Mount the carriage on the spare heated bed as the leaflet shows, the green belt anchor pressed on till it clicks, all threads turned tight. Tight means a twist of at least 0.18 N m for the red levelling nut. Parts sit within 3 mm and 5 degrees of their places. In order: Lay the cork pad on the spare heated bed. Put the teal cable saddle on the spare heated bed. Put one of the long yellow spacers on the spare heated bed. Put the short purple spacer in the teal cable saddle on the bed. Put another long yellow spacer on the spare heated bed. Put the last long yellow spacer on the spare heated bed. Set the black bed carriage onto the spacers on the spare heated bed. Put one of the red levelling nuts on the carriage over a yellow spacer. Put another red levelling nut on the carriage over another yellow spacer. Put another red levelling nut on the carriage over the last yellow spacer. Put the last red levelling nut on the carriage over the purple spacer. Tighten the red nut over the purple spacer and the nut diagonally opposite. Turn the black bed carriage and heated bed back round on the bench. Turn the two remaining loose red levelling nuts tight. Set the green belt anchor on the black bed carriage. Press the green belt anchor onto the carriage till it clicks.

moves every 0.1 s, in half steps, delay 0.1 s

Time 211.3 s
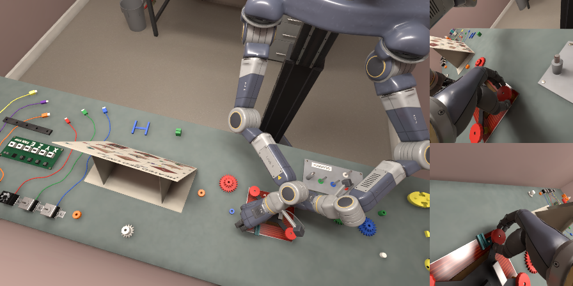C562 R537718283500600500407500462035t515521624i524571626m507572625r490542556l478541551e530673366 L580718305500600500579500438035t516479624i524429625m507429625r490457556l478458551e662659328

L499496504
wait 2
Lt499482496
Rt501508499i499496499m500496499 L499496504500498500500t499491498i499504499m500504499
R499498502500498500500t500499500i500499500m500499500 Lt501500500i500501500m500501500
R499498502500492500500t500498500i500501500m500501500 L499496502500494500500t500501500i500498500m500499500
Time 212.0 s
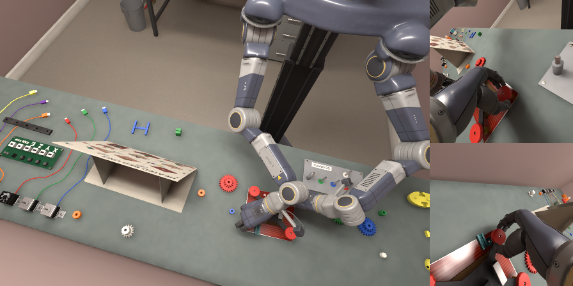C562 R537718283500600500407500462036t514521624i524572626m507572625r490542556l478541551e530673366 L580718305500600500579500439036t516480624i524429625m507429625r490457556l478458551e662659328

R498498501500484500500t500498500i500503500m500503500 L499496502500486500500t500502500i500497500m500497500
R498498501500462500500t500497500i500504500m500504500 L499498502500462500500t500503500i500496500m500496500e531504517
R498498501500428500500t500496500i500506500m500504500r500499502l500499501 L501500502500426500500t500504500i500496500m500495500r500501502l500501501
R497498503500408500500i500504500r500497503l501497503e437532553 L501500502498408499500t499502500i500497500r500502505l501503503
